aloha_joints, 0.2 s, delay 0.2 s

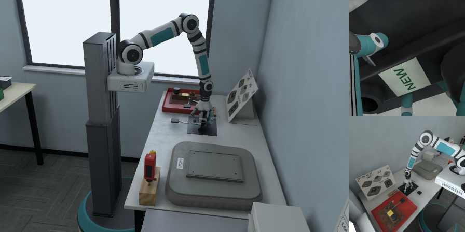R joints -26 59 104 0 17 19, 490 215 33, 0 0 -100, 99 12 0, 85, tips 0 -50 147, 113 -37 129, 30 41 147, -30 41 147, -113 -36 129. Torso joints 826. Base. Camera 393 -1548 948, -4 89 -45, 100 8 5
[-0.461, 1.033, 1.811, 0.003, 0.299, 0.338, 0.54, 0.000, -0.050, 0.147, 0.113, -0.037, 0.129, 0.030, 0.041, 0.147, -0.030, 0.041, 0.147, -0.113, -0.036, 0.129, 0.826, 0.000, 0.000, 0.000]

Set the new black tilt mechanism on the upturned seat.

[-0.461, 1.032, 1.811, 0.003, 0.299, 0.338, 0.47, 0.000, -0.044, 0.147, 0.114, -0.037, 0.129, 0.028, 0.039, 0.147, -0.026, 0.036, 0.147, -0.113, -0.037, 0.129, 0.826, 0.000, 0.000, 0.000]
